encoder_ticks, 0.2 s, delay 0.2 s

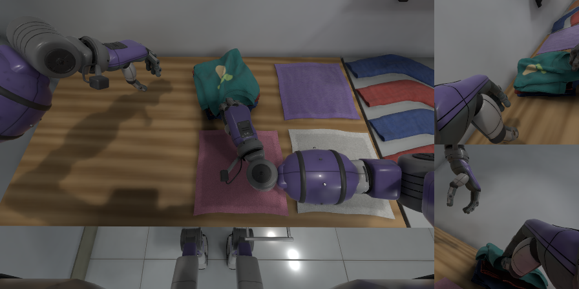R joints 64 41 -96 116 -62 -68 113, 455 -15 825, 72 32 -61, 61 11 78, 0, tips 14 45 121, 17 56 125, 3 55 124, -13 51 122. L joints 57 57 -34 117 56 -56 11, 516 186 893, 14 -9 -99, -83 53 -17, 40, tips 15 -19 125, 21 -74 126, 4 -74 126, -13 -75 122. Torso joints 406. Base. Head 0 66. Camera 154 0 1262, 41 0 -91, 0 -100 0
2779,2509,955,3365,1343,1280,3331,0,14,45,121,17,56,125,3,55,124,-13,51,122,2702,2694,1657,3382,2681,1411,2175,40,15,-19,125,21,-74,126,4,-74,126,-13,-75,122,406,0,0,2048,2049,2798

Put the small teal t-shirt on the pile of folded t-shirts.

2789,2513,946,3366,1351,1281,3326,0,19,65,111,20,39,117,4,49,121,-13,51,122,2701,2694,1657,3382,2680,1412,2175,40,15,-19,125,21,-74,126,4,-74,126,-13,-74,121,406,0,0,2048,2049,2797
